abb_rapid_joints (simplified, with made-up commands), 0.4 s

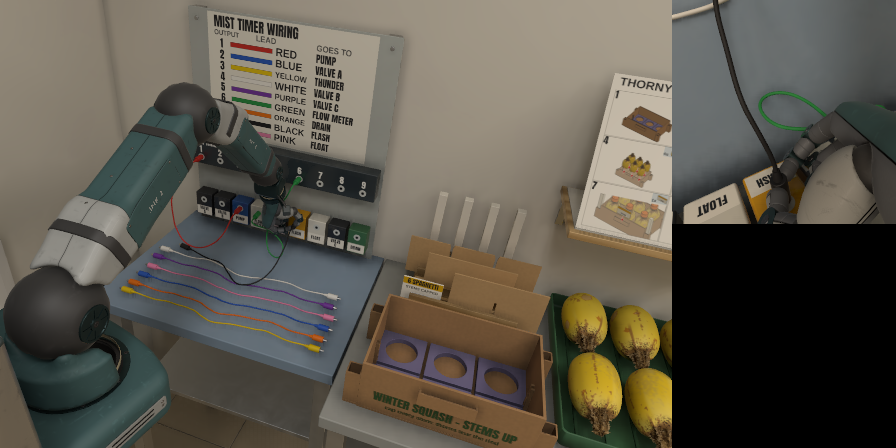R joints -11 55 78 19 -118, 750 100 81, 72 -40 -57, -19 68 -71, 3, tips 18 34 107, 19 57 108, 7 46 62. Torso joints 705. Camera -190 -500 779, 76 39 -52, 50 -86 9
MoveAbsJ [-11.3,55.2,77.8,18.9,-118.2], v10, fine, tool0;
g_MoveTo 2.8;
Set_thumb [18.0,33.6,107.1];
Set_index [19.4,57.1,108.3];
Set_middle [6.7,45.7,62.4];
Set_torso [704.9];

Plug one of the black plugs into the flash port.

MoveAbsJ [-11.2,56.9,74.1,20.6,-118.3], v40, fine, tool0;
g_MoveTo 0.0;
Set_thumb [19.9,53.7,94.9];
Set_index [22.6,39.9,96.3];
Set_middle [6.7,45.7,62.6];
